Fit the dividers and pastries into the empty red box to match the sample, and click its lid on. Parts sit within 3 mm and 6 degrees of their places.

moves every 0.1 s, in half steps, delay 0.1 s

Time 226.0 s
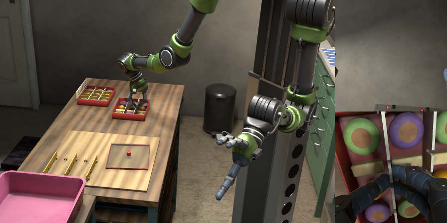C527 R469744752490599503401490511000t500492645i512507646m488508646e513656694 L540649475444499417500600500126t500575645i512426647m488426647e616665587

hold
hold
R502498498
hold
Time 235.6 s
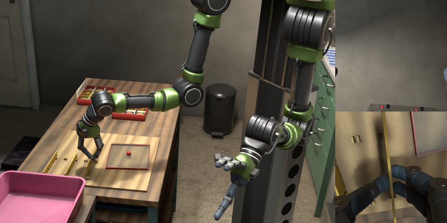C527 R435735625509600499599491485000t500492645i512507646m488507646e528680657 L540664475444500417500600500126t500575645i512426647m488426647e616680587

R533488651498546498500
R534496656498552500500
R534498656500556500500
R534498656500560500500
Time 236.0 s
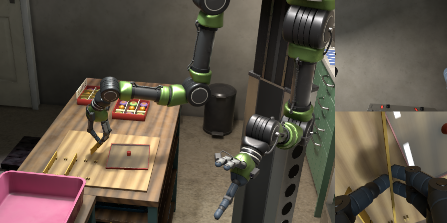C527 R441731649509599495592490462000t500492645i512507646m488507646e536681662 L540664475444499417500600500126t500575645i512426647m488426647e616680587

R534498658502564500500
R535500658502566500500
R534500658502566502500
R535500658500566502500
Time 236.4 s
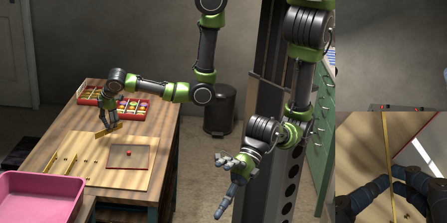C527 R446731675506599491572490431000t500492645i512507646m488507646e542681663 L540664475444500417500600500126t500575645i512426647m488426647e616680587

R535500658500566500500
R535500658502566500500
R534500658502564500500
R534500658502560500500
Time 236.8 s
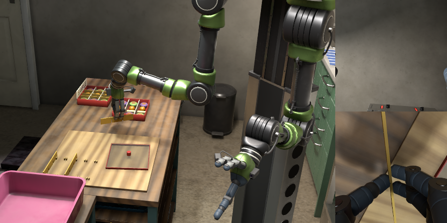C527 R452731702501599489540489409000t500492645i512507646m488507646e540681664 L540664475444500417500600500126t500575645i512426647m488426647e616680587

R534500656502554500500
R533502651502548500500
R528504636502540500500
R524508616502532500500
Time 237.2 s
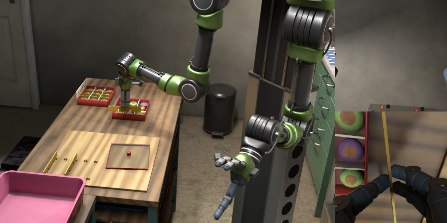C527 R458731728497599489509489401000t500492645i512507646m488507646e533681670 L540664475444500417500600500126t500575645i512426647m488426647e616680587

R520516591502524500500
R516520565502516500500
R510514535
R505506515
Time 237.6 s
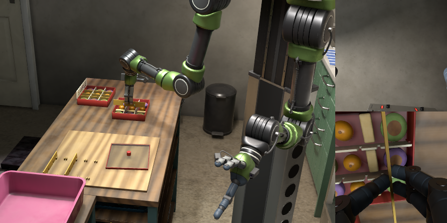C527 R462734745495599490493489401000t500492645i512507646m488507646e528679676 L540664475444499417500600500126t500575645i512426647m488426647e616680587

hold
hold
R502498500502500500500
hold
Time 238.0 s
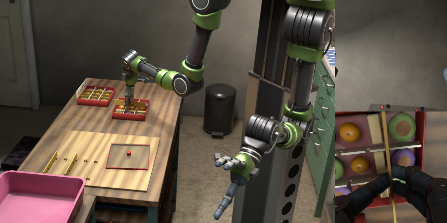C527 R462735747495599491491490401000t500492645i512507646m488507646e528679677 L540664475444500417500600500126t500575645i512426647m488426647e616680587

hold
R502504498
R503508497498500502500
R503512497
R502512498
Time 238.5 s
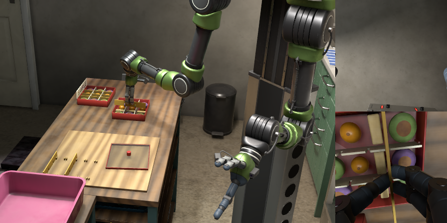C527 R462735747494599491491490401000t500492645i512507646m488507646e528679677 L540664475444500417500600500126t500575645i512426647m488426647e616680587

R502512498
R504510499
R506510499
R506510499
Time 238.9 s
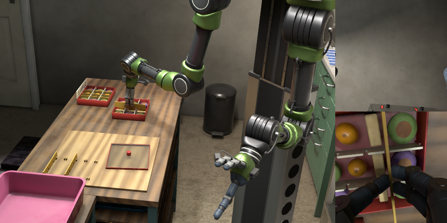C527 R462738747494599490491490401000t500492645i512507646m488507646e528679677 L540664475444500417500600500126t500575645i512426647m488426647e616680587

R504510501
R500510500498500498500
R498510500499500494500
R498512500500500492500
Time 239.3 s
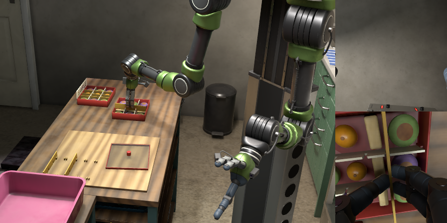C527 R463740747494599490491489401000t500492645i512507646m488507646e528679677 L540664475444500417500600500126t500575645i512426647m488426647e616680587

R498512500500500492500
R500512500
R502512500m500491496
R502512500
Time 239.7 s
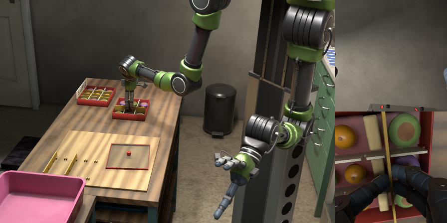C527 R462742747499599489491489401000t500492645i512507646m488507646e526679678 L540664475444500417500600500126t500575645i512426647m488426647e616680587

R502512500
R502508500
hold
hold
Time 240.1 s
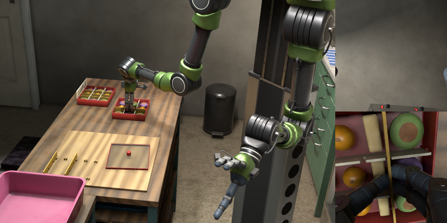C527 R462744747499599489491489401000t500492645i512507646m488507646e526679679 L540664475444500417500600500126t500575645i512426647m488426647e616680587

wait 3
R502498498
hold
hold
R502498498t500504498i500496498m500496498
Rt500499500i500499500m500499500
Rt500499500i500502500m500502500
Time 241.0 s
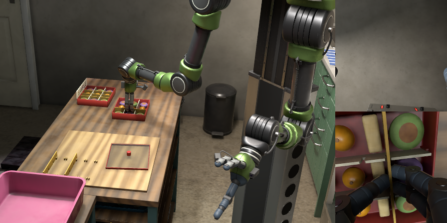C527 R462744747499599489491489401000t500491645i512507646m488507646e526679678 L540664475444500417500600500126t500575645i512426647m488426647e616680587

Rt500498500i500503500m500503500
Rt500497500i500504500m500504500
Rt500496500i500504500m500504500
Rt500498500i500504500m500504500
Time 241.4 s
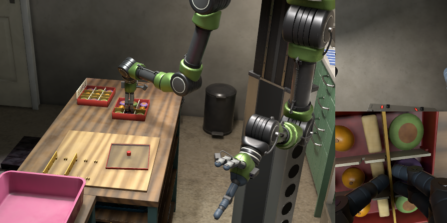C527 R462744747499599489491489401003t500489645i512509646m488509646e526679678 L540664475444500417500600500126t500575645i512426647m488426647e616680587

Rt500499500m500503500
Rt500499500i500502500
hold
Rm500501500
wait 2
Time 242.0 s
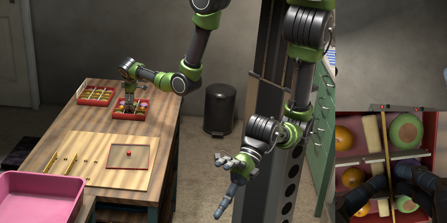C527 R462744747499599489491489401011t500485645i512514647m488514647e526679678 L540664475444500417500600500126t500575645i512426647m488426647e616680587

R501476496t500499500i500501500m500501500
R499454487500496500500
R486446456500488500500
R470454417500478500500
R458470381500468500500
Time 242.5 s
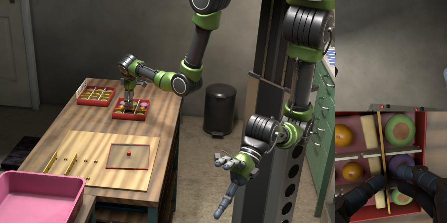C527 R461739744499599490493490401013t500485645i512514647m488515647e527679677 L540664475444499417500600500126t500575645i512426647m488426647e616680587

R449482363500460500500
R447492354500454500500
R446496352500448500500
R446498352498444500500
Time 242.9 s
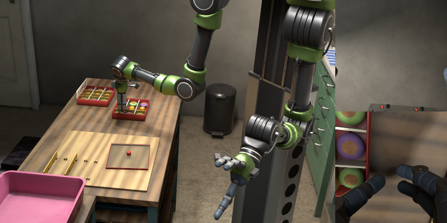C527 R453735723502600491514490401013t500484645i512515647m488515647e530680670 L540664475444500417500600500126t500575645i512426647m488426647e616680587

R446498352498440502500
R446500352498438502500
R446500352498436502500
R444500352498434502500
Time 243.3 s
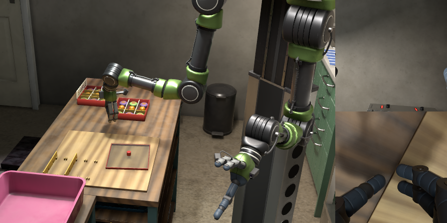C527 R443735698505600492547490412013t500484645i512515647m488515647e532681666 L540664475444500417500600500126t500575645i512426647m488426647e616680587

R444498352498434502500
R444498352498436502500
R446500352498438502500
R444498352498440502500
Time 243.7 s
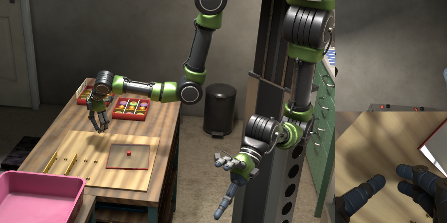C527 R433735673508600494576490436013t500484645i512515647m488515647e529680664 L540664475444500417500600500126t500575645i512426647m488426647e616680587

R444500352498442502500
R443500354498446502500
R447502356498452502500
R452506370498460502500
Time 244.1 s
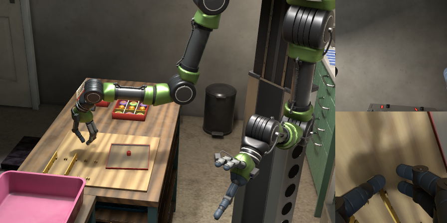C527 R423735648509600497593490466013t500484645i512515647m488515647e519678659 L540664475444500417500600500126t500575645i512426647m488426647e616680587

R460510388498468502500
R470518417498478502500
R479522442498486502500
R489518467500492502500
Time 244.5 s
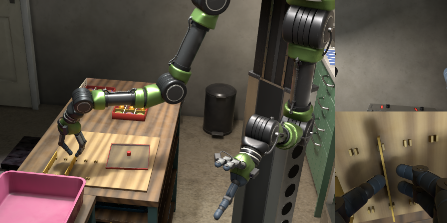C527 R415737628510600499599490486013t500484645i512515647m488515647e510675653 L540664475444500417500600500126t500575645i512426647m488426647e616680587

hold
L502498500
hold
hold
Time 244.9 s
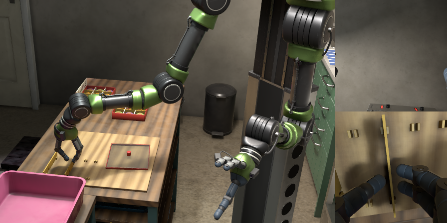C527 R414739623509600499599491489013t500484645i512515647m488515647e507674651 L540664475444500417500600500126t500575645i512426647m488426647e616680587

R500502500
R500506500
R502510498
R502512498
R502512500
